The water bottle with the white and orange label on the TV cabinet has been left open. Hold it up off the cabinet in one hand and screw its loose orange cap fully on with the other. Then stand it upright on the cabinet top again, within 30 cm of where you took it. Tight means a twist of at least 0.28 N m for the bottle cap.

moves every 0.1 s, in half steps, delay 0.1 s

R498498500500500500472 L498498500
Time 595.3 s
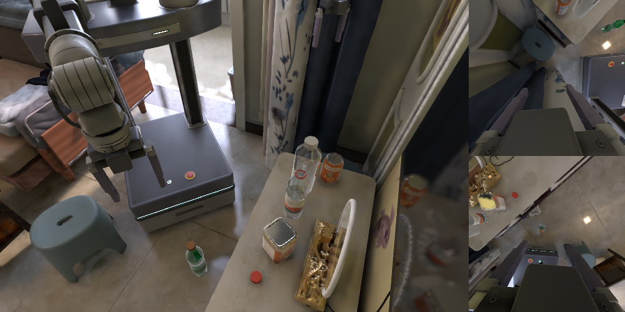C548 R448614329500600500407500464080e436551351 L575614480500600500407500464080e550551482

R504498499500496498500 L498498487502496498500
R513498495501490496500 L500498471505490497500
R531498490502478492500 L500496443511480496500
R546498487501466486500 L497496414516470493500
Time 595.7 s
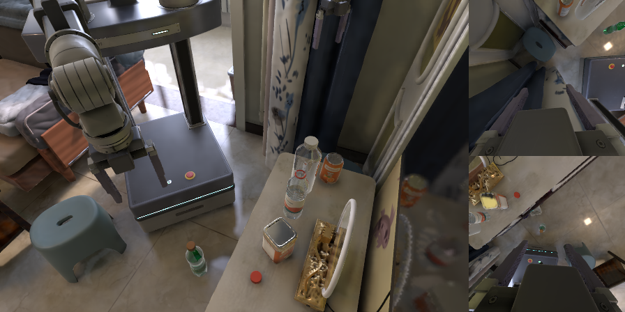C548 R450614329502600500408502460075e436551351 L575614476501600502408502460080e549551480

R558496485500456482500 L493494386517462487500
R562496484500452482500 L488492371517458479500
R567494481498450479500 L481488363515454475500
R569492482496450479500 L474486360512454470500
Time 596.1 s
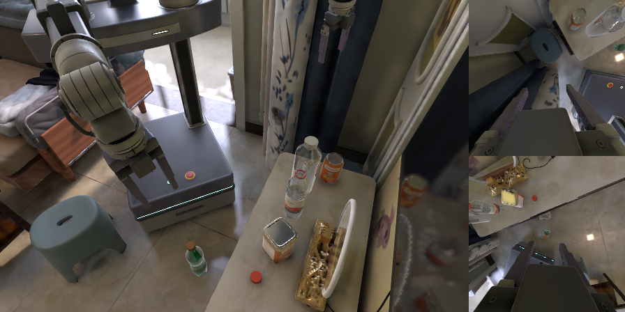C548 R463613325514599503428512432052e441551345 L573612451510598517425519437080e543551450

R567490483494452478500 L465484360507456467500
R569488483494452478500 L458482359501458464500
R567486483492452478500 L450480357494458460500
R567486483490452478500 L442478357490460459500
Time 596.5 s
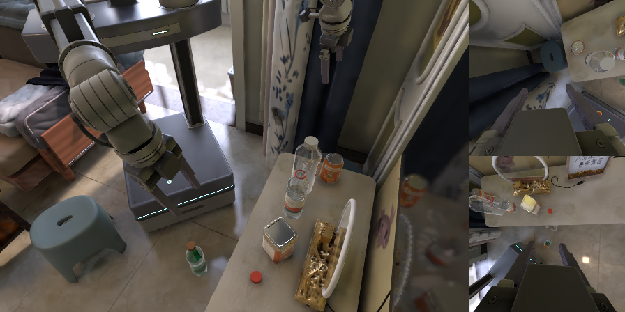C548 R476611322527596506456517412052e447551340 L565609423528593525453535419080e529551424

R566484485488452477500 L431474357484462458500
R568482485488452477500 L421472359478464457500
R568480485487454475500 L410470361470466455500
R567480483485456474500 L400468363464468458500
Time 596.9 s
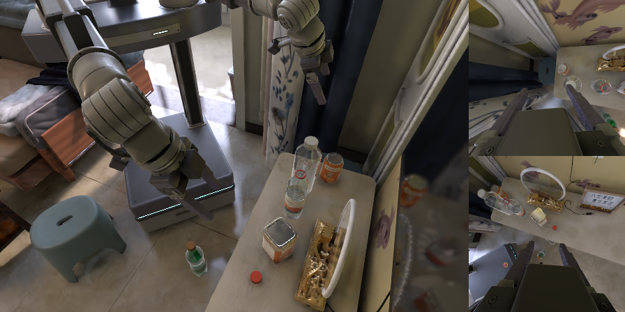C548 R488609319537592508484515402052e451551336 L553605399545586523481535408080e513551407

R562480484484458476500 L396468370459472461500
R558480485484460478500 L394468382458476465500
R549482490486468481500 L405470405463480472500
R536484493489478485500 L426478434469486481500
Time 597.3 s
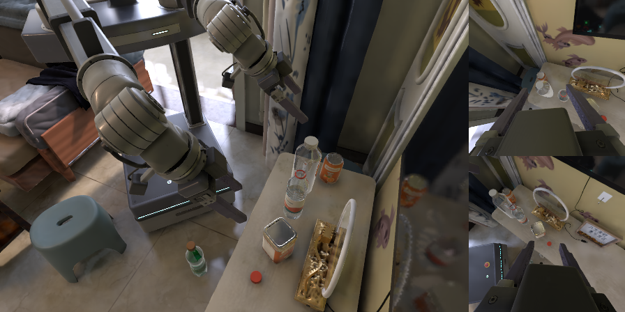C548 R500606316548587511514505401052e456551331 L532599374563576512504512401080e488551392

R521490496494488491500 L457486463480492490500
hold
hold
R498498502500500500500
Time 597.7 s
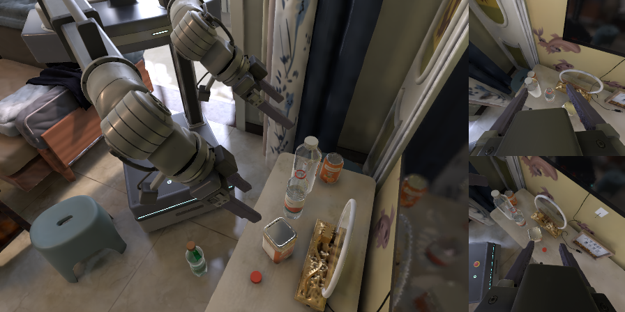C548 R504604315552585511522500402052e458551329 L525597367568573507510500401080e476551388

hold
hold
R500504500 L500504502
R500512500e500514500 L498512500e500514500
R500524500e500526500 L498524500e500526500
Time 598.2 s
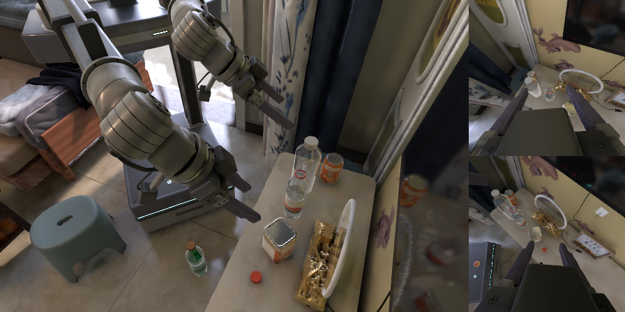C548 R504605315552585512522500402052e458551329 L525597368568573507510500400080e476551388

R500534502e500536500 L500534500e500536498
R500546502e502544500 L500546502e502544500
R500554502e504548501 L500554502e504548501
R500560500e506550499 L500560502e506550501
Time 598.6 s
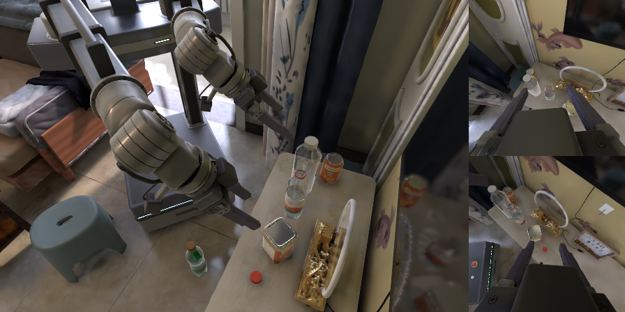C548 R504612315551585511522500402052e458557329 L525605367568573507510500400080e477557388

R500558500e506550499 L500558500e504550499
R500558500e504550501 L500556500e502550498
R498554502e500550500 L500552500e500550498
R498556502e502550500 L500556502e502550500
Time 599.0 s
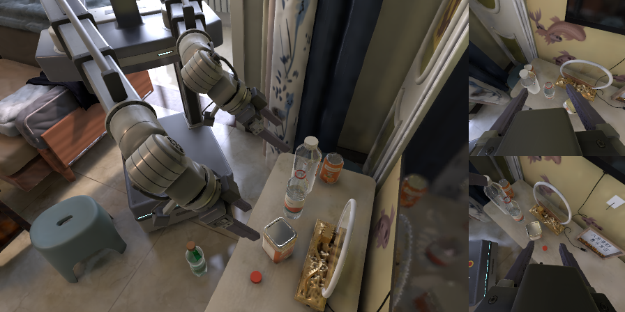C548 R504623315550586511522500402052e459568329 L525616367566574507510500400080e477568388

R498556500e502550500 L500556502e502550500
R500556500e502550498 L500554502e500550500
R500554500e502548500 L500552500e500548498
R500554502e502550500 L498554500e500550498
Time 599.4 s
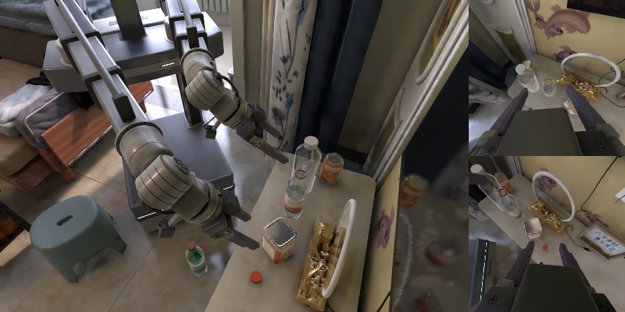C548 R504634315550586511522500402052e459580329 L525627368566574507510500400080e477580388

R500554500e500550500 L498554500e500550498
R500556500e502550500 L500554500e502550500
R500556500e502550500 L500554502e500550500
R500556502e502550500 L500554502e502550500
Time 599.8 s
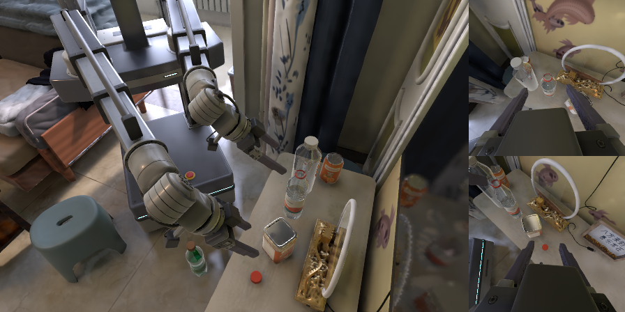C548 R504643315550586511522500402052e459588329 L525636367566574507510500400080e477588388

R500554502e500550500 L500554502e500550500
R498556502e500550500 L500554500e500550498
R498556500e500550500 L500554500e500550498
R498556500e502550500 L498554500e500550498
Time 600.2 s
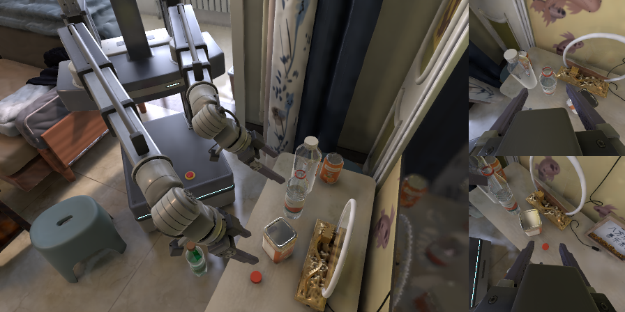C548 R504653315550586511522500402052e459598329 L525646368566574507510500400080e477598388

R500552500e500550500 L498550500e498550500
R500546500e496550499 L500544500e496550499
R500534500e494542499 L500534502e496542499
R500522500e496526499 L500520502e498526500
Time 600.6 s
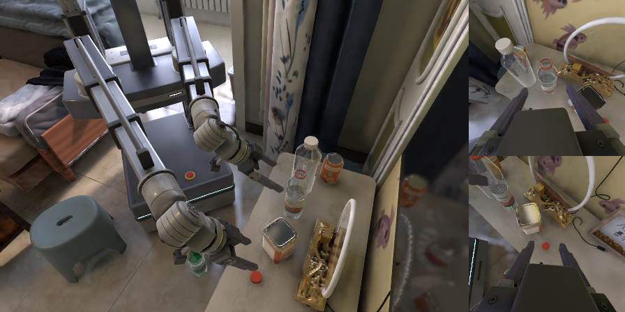C548 R504663315552585512522500402052e458610329 L525656367568573507510500400080e477610388

hold
L500500500
hold
hold
hold
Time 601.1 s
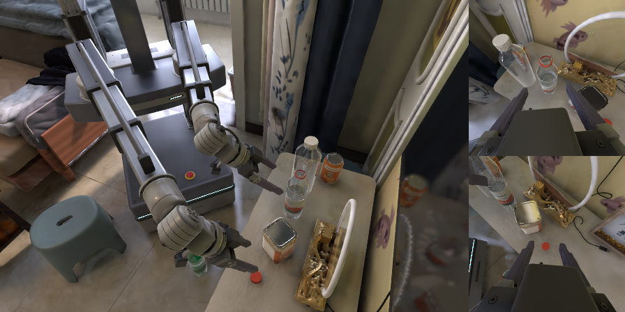C548 R504664315552585512522500402052e458611329 L525657367568573507510500400080e477611388

R500502502 L500502500
R500512502e500514500 L500512500e498514500
R500528500e500530500 L498528502e498530500
R500542500e502542500 L498542502e500542500
R498556500e504548501 L500556502e504548501
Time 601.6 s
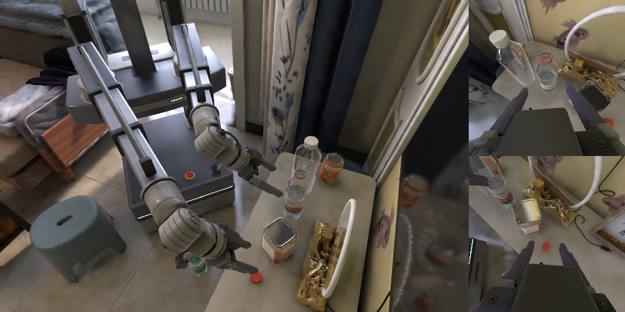C548 R504668315552585512522500402052e458613329 L525661368568573507510500400080e477613388

R498562502e508550502 L500562500e508550500
R500562500e506550501 L500560500e506550499
R500556500e502550500 L500554500e502550498
R500556500e502550500 L500554500e502550500
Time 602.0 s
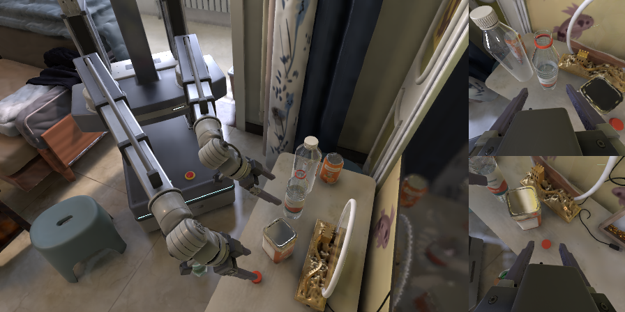C548 R504680315550586511522500402052e459626329 L525673367566574507510500400080e477626388

R500554502e500550500 L500552500e500550500
R500554502e500550500 L500554500e500550500
R500554500e500550500 L500552502e500550500
R500546500e496550499 L500544502e496550499
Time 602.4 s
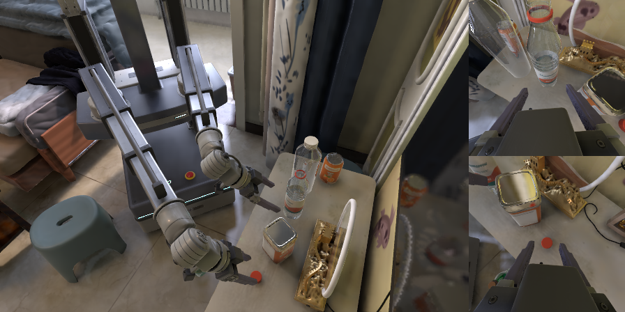C548 R504688315550586511522500402052e459633329 L525681367567574507510500400080e477633388

R500532500e494538499 L500530500e494538499
hold
hold
L498496502
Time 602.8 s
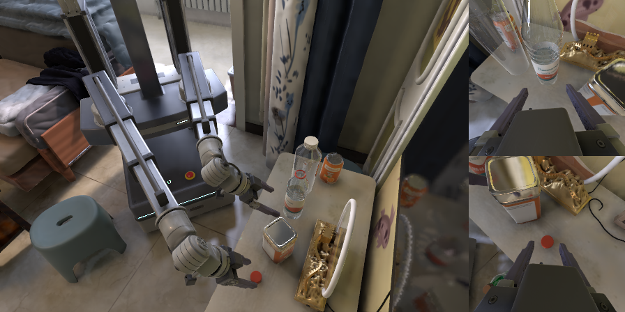C548 R504694315552585512522500402052e458641329 L525687367568573507510500400080e477641388

hold
hold
R502506500499500506500 L510498500
R506516501497500516500 L522498501
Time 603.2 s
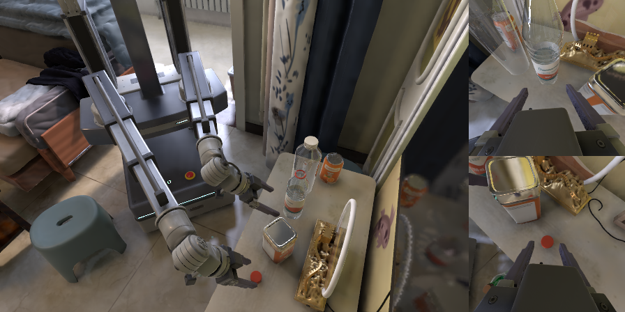C548 R504694315551585511522500402052e459641329 L525687368568573507510500400080e477641388

R511526504494498527500 L536498501
R515532505493498535500 L547498501
R514532503492498541500 L553498503
R510528500489500545500 L554498505
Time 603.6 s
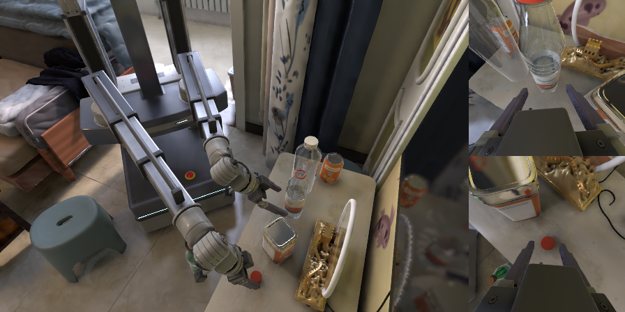C548 R507700316531595508523501403052e472641331 L534687368568573507510500400080e484641387

R504520501489500543500 L548498506
R500512500490502539500 L540498504
R498506500492502531500 L530496502
R500502498494500521494 L520496502500500498494
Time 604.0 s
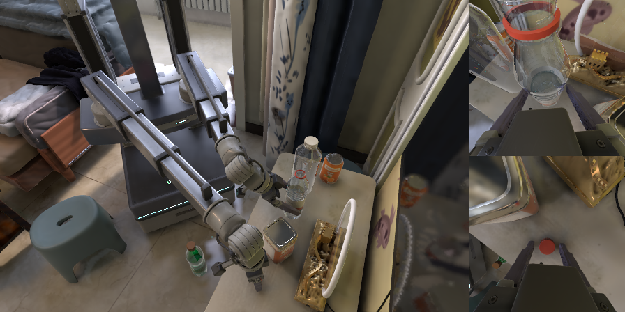C548 R507703316507600502522500402052e484641333 L541687368567573507510500400080e490641388

R500498500498500512500
R500498500
L500498502500500500494
R500498500500500500494 L500498502500500500494
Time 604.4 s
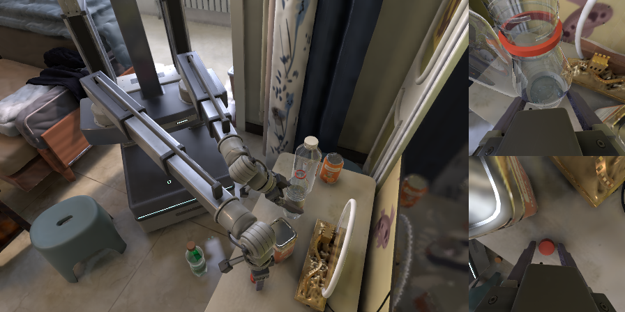C548 R507704316500600500522500402046e490641334 L543687369568573507510500400070e492641388

L500498500500500500494
R500498500498500500494 L500498500500500500494
L500498500500500500494
R500498502500500498494 L500498502500500500494
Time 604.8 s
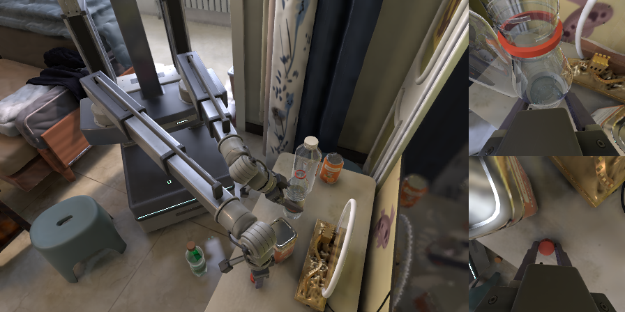C548 R507704315500600500522500402034e490641334 L543687369568573507510500400059e492641388

L500498500500500500494
R498498500500500500494
L498498500500500500494
R500498500500500500494
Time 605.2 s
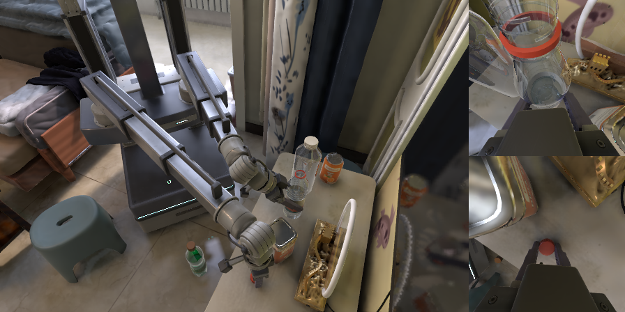C548 R507703315500600500522500402031e490641334 L543687369568573507510500400055e492641388

L500498500500500500494
hold
L500498502500500500504
hold
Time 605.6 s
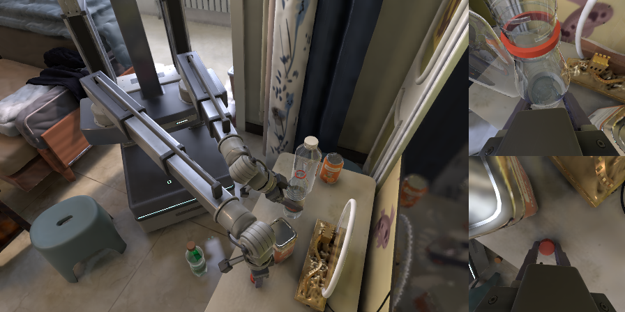C548 R507704316500600500522500402031e490641334 L543687369568573507510500400054e492641388

hold
hold
L500496500
R500490500e500492500 L500490500e500492500
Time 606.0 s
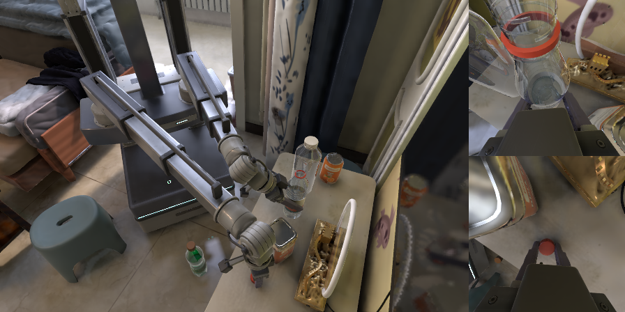C548 R507704316500600500522500402031e490641334 L543687369568573507510500400054e492641388

R500478500e500480500 L500478500e500480500
R500460502e500464500 L498460502e500464500
R498448502e500454500 L498446502e496454501
R498436502e500450500 L498434500e492450500
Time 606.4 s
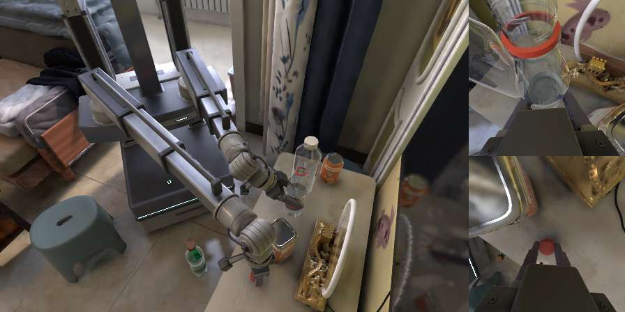C548 R507699316500600500522500402031e490637334 L543682369568573507510500400053e492637388

R500434500e500450500 L498432500e492450498
R500434500e500450500 L498436500e494450499
R500434500e500450500 L500438502e498450502
R500434500e500452500 L500440500e498452500
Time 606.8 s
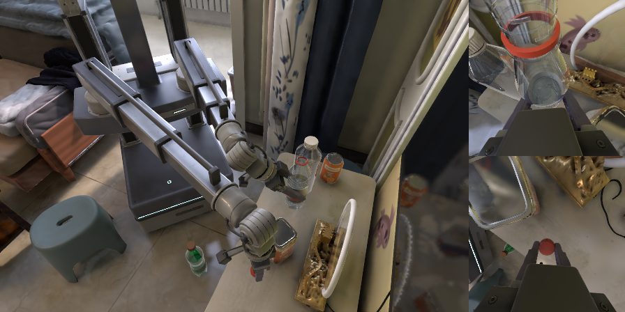C548 R507689316500600500522500402031e490627334 L543671369569572507510500400054e491627388

R500434500e500450500 L500440500e498450500
R498436502e500452500 L498442500e500452500
R498436502e500452500 L498442502e498452502
R498436502e500450500 L498442502e498450502
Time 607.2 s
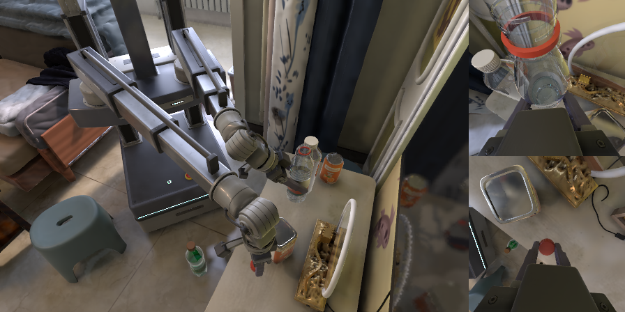C548 R507679316500600500522500402031e490617334 L543661368569572507510500400054e491617388

R500442500e502450500 L500448502e502450500
R500456500e502458500 L500460500e504458501
hold
hold
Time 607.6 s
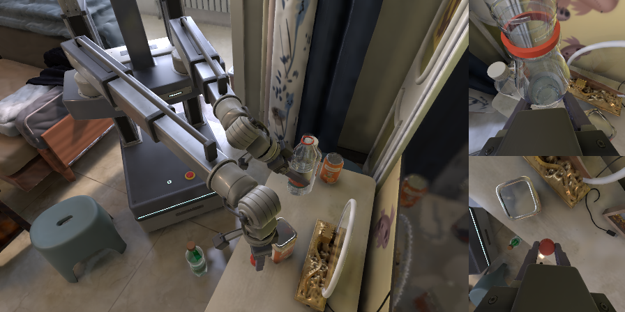C548 R507670316500600500522500402031e490607334 L543653368568573507510500400054e492607388

hold
hold
hold
R491496504505494497500 L492500498501510504500
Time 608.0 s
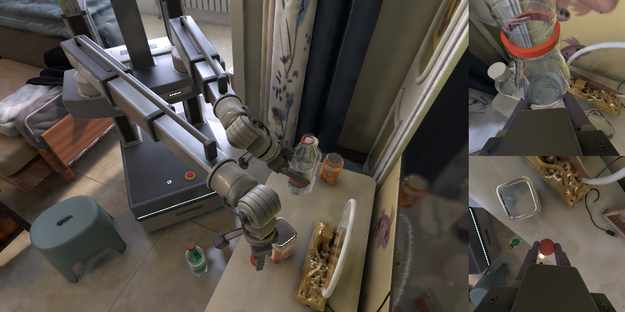C548 R507670316500600500522500402031e490607334 L543653368568573507510500400054e492607388

R482496509512488492500 L485506493502524509500
R467494514519480486500 L472514486503544513500
R457490520525474479500 L461520482503560517500
R448482524528468471500 L451524480506572520500
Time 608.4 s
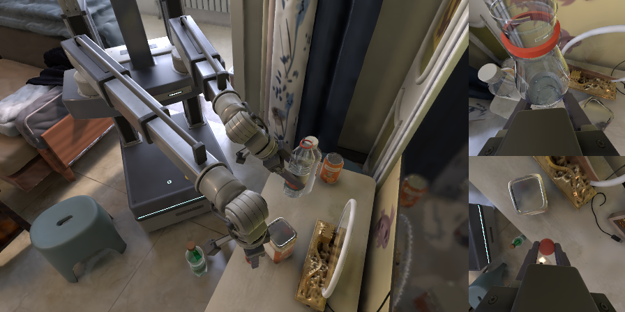C548 R503669317506599509531507405031e485607332 L540655366563577495489502401054e491607392

R448474526530464465500 L447524481508576520500
R448466526527462459500 L445526479512580521500
R450460524523462456500 L445524480514580521500
R448452524518462451500 L445524480518580520500
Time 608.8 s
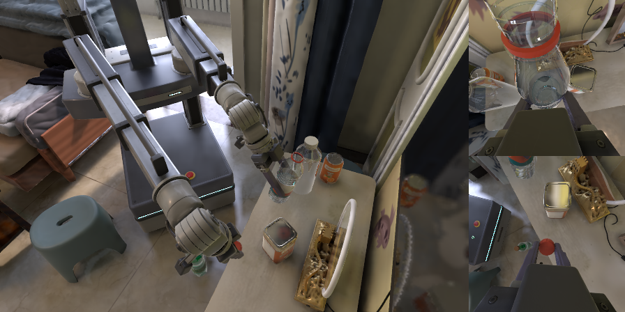C548 R493665322525592531555513418031e466607325 L530661362543586472441503419054e492607402

R451446521515464448500 L446522485521578517500
R449440520512464443500 L444522486523580515500
R447434518508466440500 L445520489526582512500
R446430515503468437500 L447518489529582508500
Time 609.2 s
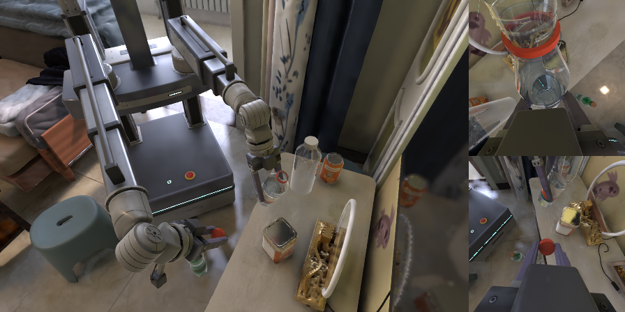C548 R483654326545576547576495435031e446607320 L519666359516594469408503461053e497607402

R444428513497472436500 L449514491531580506500
R447428511491472435500 L450512494532580503500
R450430514486474438500 L452508496533580497500
R464450515477472444500 L454504495532578492500
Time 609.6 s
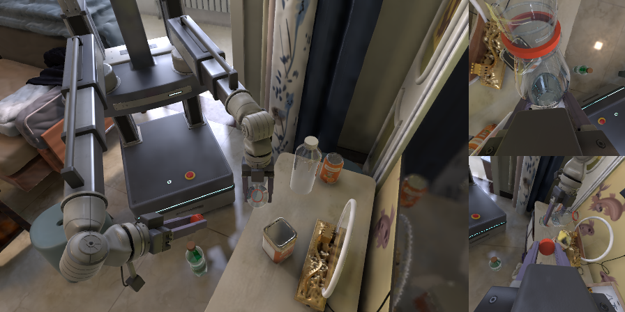C548 R472640329564552556576456453031e423607318 L508669358500599488402503521053e498607388

R480470516469472453500 L460500496531576488500
R500492518461472463500 L464496495529572486500
R510508518461476472500 L468494496526566485500
R515512517467480481500 L475492495521552488500
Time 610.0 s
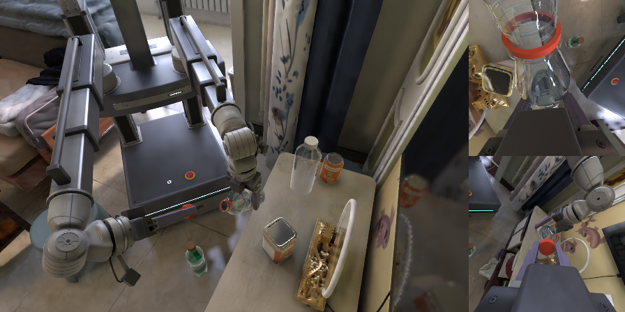C548 R470637332567548556567428481031e420607321 L501669356508599506424502565053e488607376

R512510513476486487500 L482492496514536493500
R507506507487492493500 L490494498507518495500
hold
hold
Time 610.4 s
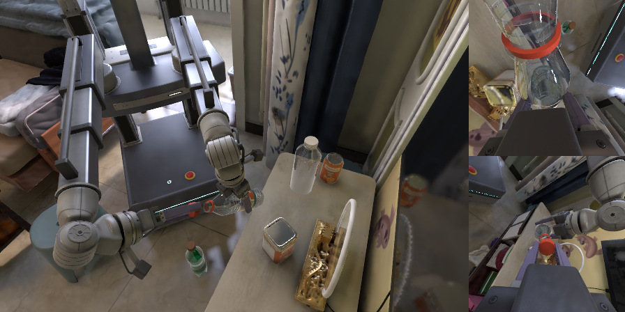C548 R472639334566550555564423493031e422607323 L498669356513598511436500577053e484607373

hold
R504502503498500502500
R507506507
R514510513495500505500
